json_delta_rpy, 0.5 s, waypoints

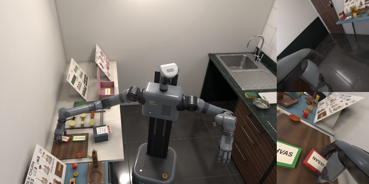R 358 -741 26, 0 0 -100, 100 -3 0, 50, tips 17 11 124, 26 77 124, 6 78 125, -15 78 121. L 420 437 290, 0 0 -100, -100 0 0, 96, tips 17 13 122, 29 -106 123, 6 -107 125, -18 -107 121. Base. Camera 1425 107 1475, -77 -17 -61, -23 97 3

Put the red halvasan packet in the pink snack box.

{"right": {"position": {"x": -29.8, "y": 12.3, "z": 58.1}, "rotation": {"roll": 0.5, "pitch": 0.1, "yaw": -2.4}, "grip": 0.36, "thumb": {"thumb_x": 1.1, "thumb_y": 17.1, "thumb_z": -2.0}, "index": {"index_x": -0.9, "index_y": -10.1, "index_z": -1.7}, "middle": {"middle_x": 0.0, "middle_y": -5.4, "middle_z": -1.0}, "ring": {"ring_x": -0.1, "ring_y": -2.3, "ring_z": -0.2}}, "left": {"position": {"x": -0.2, "y": 0.1, "z": 0.0}}}
